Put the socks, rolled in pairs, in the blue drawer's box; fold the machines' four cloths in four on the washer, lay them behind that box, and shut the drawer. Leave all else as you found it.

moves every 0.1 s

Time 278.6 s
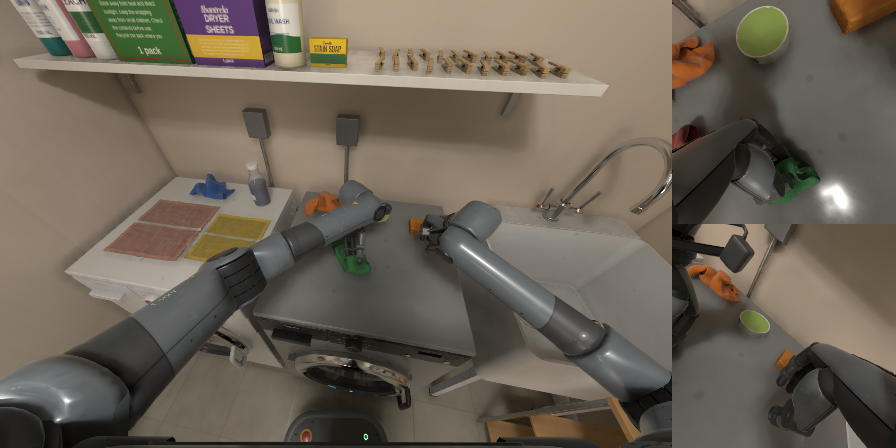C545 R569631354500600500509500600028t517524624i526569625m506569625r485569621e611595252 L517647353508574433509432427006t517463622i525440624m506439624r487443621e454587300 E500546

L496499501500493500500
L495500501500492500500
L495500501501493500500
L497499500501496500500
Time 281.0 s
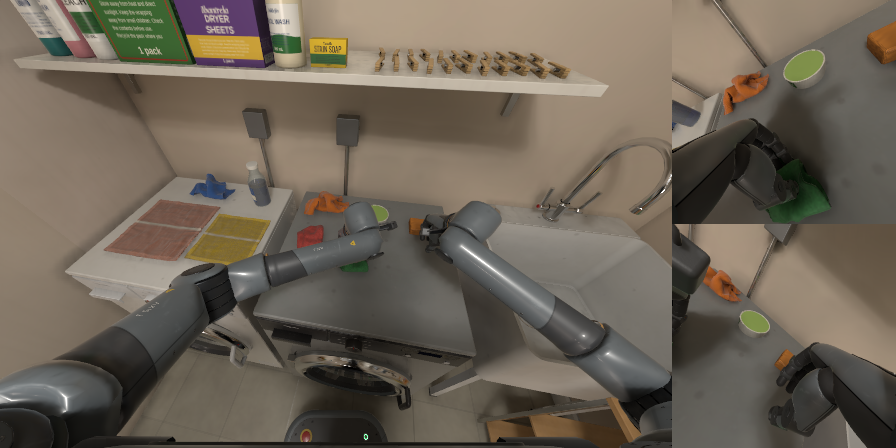C545 R569631354500600500509500600028t517524624i526569625m506569625r485569621e611595252 L514647358506597477526477406024t517474624i525434625m506433625r486433621e441594296 E500546

L499501503506500502500
L499501504506500501500t500502500i500498500m500498500r500498500
L498501505506500501500i500498500r500498500
L498501504505500501500i500499500
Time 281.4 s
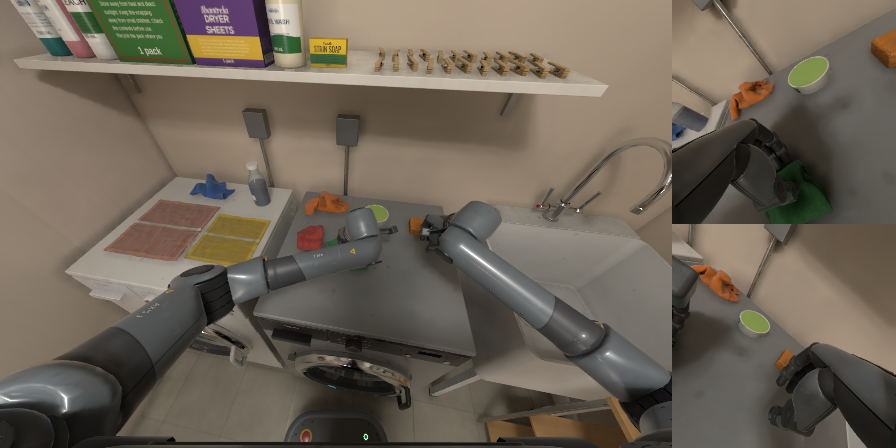C545 R569631354500600500509500600028t517524624i526569625m506569625r485569621e611595252 L514648361504599486526486405028t517476624i526431625m506431625r485431621e440594296 E500546

L499500503503500501500
hold
hold
Lt500500499
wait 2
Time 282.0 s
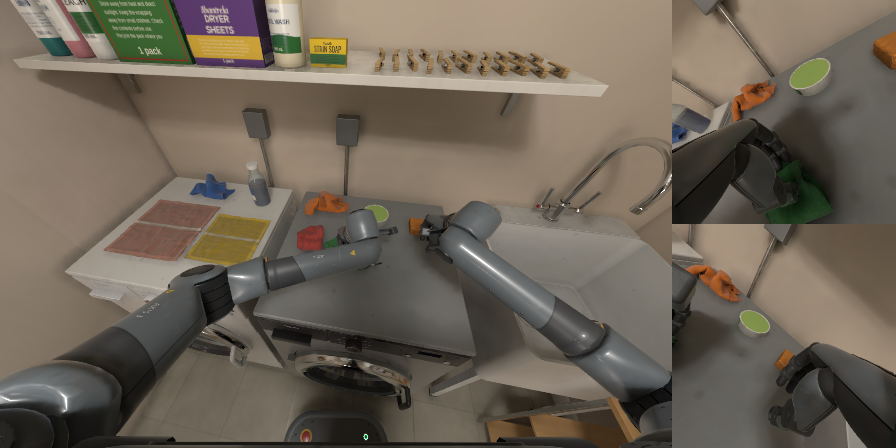C545 R569631354500600500509500600028t517524624i526569625m506569625r485569621e611595252 L514648361504599488526487404029t517476623i526431625m506431625r485430621e440594296 E500546

L500496500
L500491500t500499500
L500489500
L500490500
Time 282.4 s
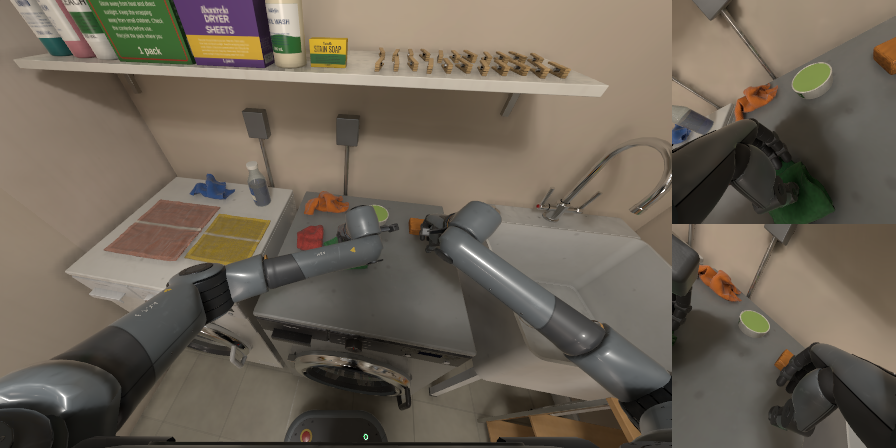C545 R569631354500600500509500600028t517524624i526569625m506569625r485569621e611595252 L514644361504599488526487404028t517476623i526431625m506431625r485430621e439594296 E500546

L500490500
L500490500
L500490500t500500501
L500490499
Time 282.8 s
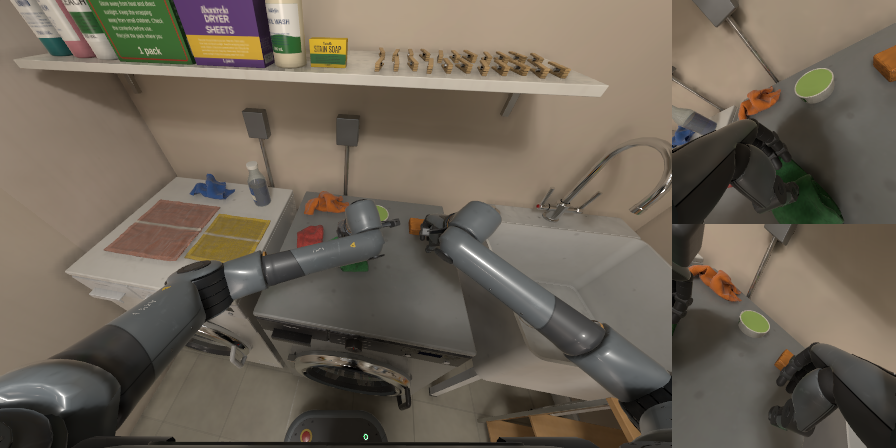C545 R569631354500600500509500600028t517524624i526569625m506569625r485569621e611595252 L514640361504599488526487404028t517476623i526431625m506431625r485430621e439593297 E500546

L500493499
hold
hold
hold
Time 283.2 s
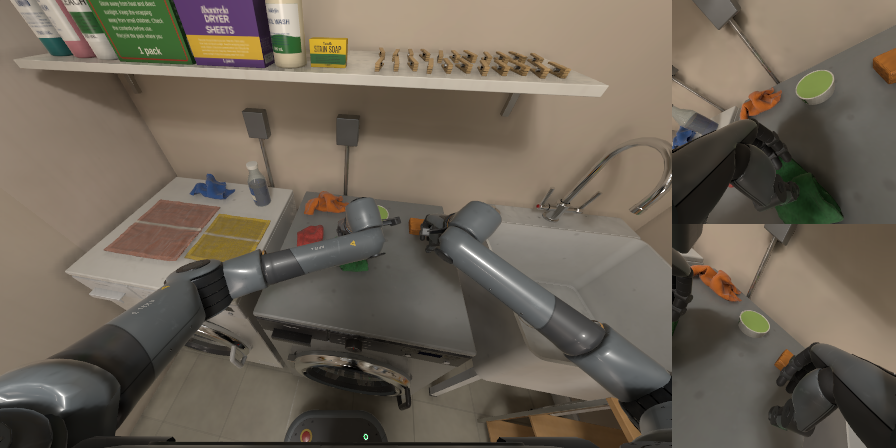C545 R569631354500600500509500600028t517524624i526569625m506569625r485569621e611595252 L514639361504599488526487404028t517476624i526431625m506431625r485430621e439592297 E500546

hold
hold
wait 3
L501500496501501500500t500504500i500496500m500496500r500496500
L502500492502501501500t500510500i501490500m500490500r499491500
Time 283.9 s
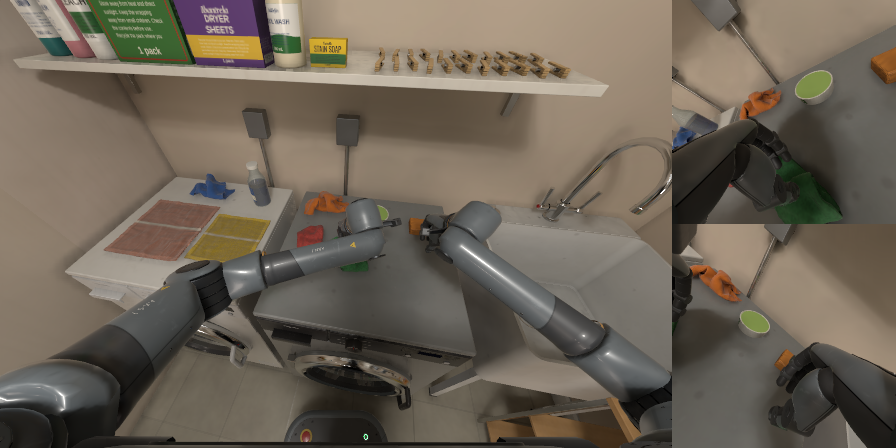C545 R569631354500600500509500600028t517524624i526569625m506569625r485569621e611595252 L514639360503599489525488404032t517477624i526429625m506429625r485428621e439592297 E500546

L502500491503500501500t500512500i501489500m500488500r499489500
L502500491503500501500i501492500
L502501490502501501500
L502501490502501501500e496500499
